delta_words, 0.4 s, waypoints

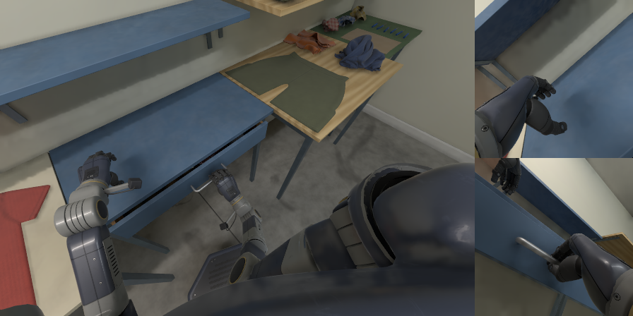R -108 667 354, -63 31 72, -20 -95 24, 0, tips 15 42 122, 21 49 125, 5 45 123, -12 49 119, -28 55 108. L -397 499 286, -22 88 42, 40 47 -78, 68, tips 15 -5 124, 21 -88 126, 4 -88 125, -12 -89 121, -27 -89 109. Base. Head -18 56. Camera 1374, 0 83 56, 100 0 0

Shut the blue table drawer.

R left 8 up 2 away 8 tipaway 0t505533482i498483490m500494496r501500501l500499500 L right 0 close 1t500500500i500500500m500500500r500500501l500498500 B500500500 E501500
